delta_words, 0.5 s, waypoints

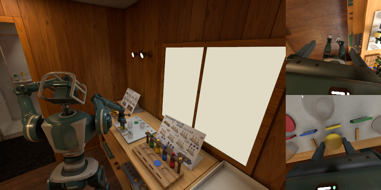R -228 823 1224, 1 100 0, 53 0 -85, 56. L -669 458 1101, 0 100 0, 99 0 16, 110. Base. Camera 893, 0 34 94, 100 0 0

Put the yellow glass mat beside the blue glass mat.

R up 12 near 6 ccw 1 close 10 L right 0 B500500500
